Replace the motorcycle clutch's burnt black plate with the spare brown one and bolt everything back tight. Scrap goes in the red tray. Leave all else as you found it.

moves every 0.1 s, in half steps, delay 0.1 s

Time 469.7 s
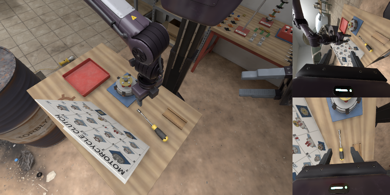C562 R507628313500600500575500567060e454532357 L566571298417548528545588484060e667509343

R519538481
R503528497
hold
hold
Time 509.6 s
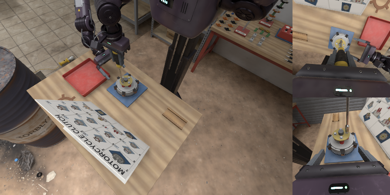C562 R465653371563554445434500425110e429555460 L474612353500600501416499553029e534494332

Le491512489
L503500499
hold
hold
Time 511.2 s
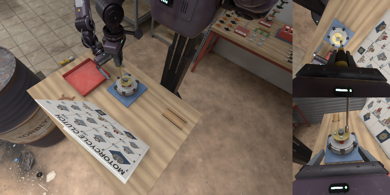C562 R465653371563554445434500425110e429555460 L475613353499600500491500400029e532510314

L502498501499388502500
L501498503497388501500
L502498501497390501500e492518498
L502500501499390502500e495504503
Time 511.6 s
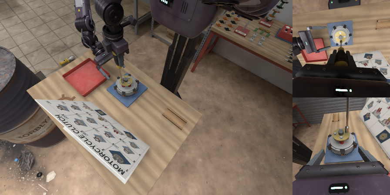C562 R465653371563554445434500425110e429555460 L475612353500600499577500436029e531518311

L502500501499388502500e494500506
L502498501500388500500e494502506
L500498500500388500500e495498509
L500498500500398500500e496498507
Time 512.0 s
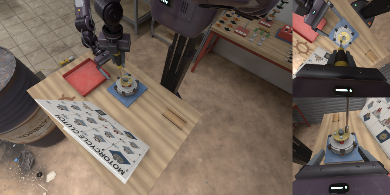C562 R465653371563554445434500425110e429555460 L475612353500600500600500504029e531518311

L502490501497444501500
L504484499497498501500
L504486499499552502500
L506494502500592500500
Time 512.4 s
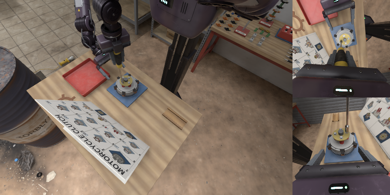C562 R465653371563554445434500425110e429555460 L474611353500600499592500540029e531515312

L506498500500608500500
L504498499500608500500
L504498499500608500500
L506500500500610500500
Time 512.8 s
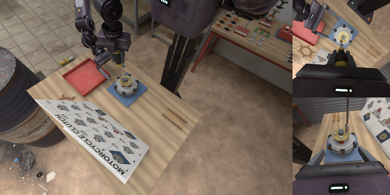C562 R465653371563554445434500425110e429555460 L475610353500600499592500462029e532510315

L504498499499610502500
L504498499499610502500e505470523
L504498499500610500500
L503498499500610500500
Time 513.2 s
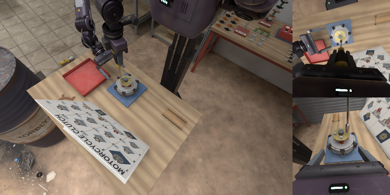C562 R465653371563554445434500425110e429555460 L475611353499600499533500406029e534504319

L503498499500610500500
L503498499499610502500e503472530
L503498499500610500500
L503498499500610500500
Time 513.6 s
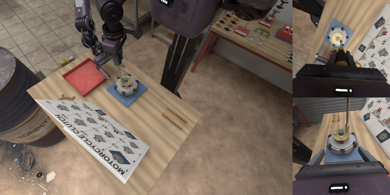C562 R465653371563554445434500425110e429555460 L475611353498600500452499412029e535497325

L503498499500610500500
L503498499500608500500e498492518
L502498501500608500500e497502503
L502498501499610502500e495504503
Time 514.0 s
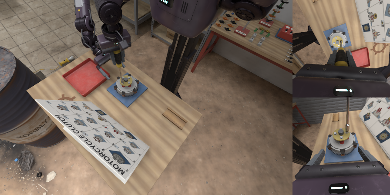C562 R465653371564554445434500425110e429555460 L475611353499600501403500476029e535495329

L502498501499610502500e494504500
L502500501500602500500
L502502501500564500500
L504502501
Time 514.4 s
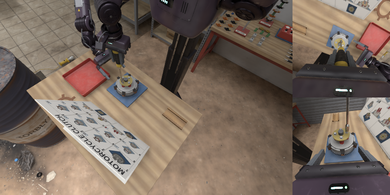C562 R465653371563554445434500425110e429555460 L474611352500600501414499550029e534494331

L504504501500504500500
L504508499
hold
hold
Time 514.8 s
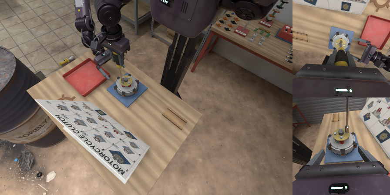C562 R465653371563554445434500425110e429555460 L474613353500600502416499554029e534495331

hold
L504498499498452499500
L504498499500406500500
L505498497500390500500
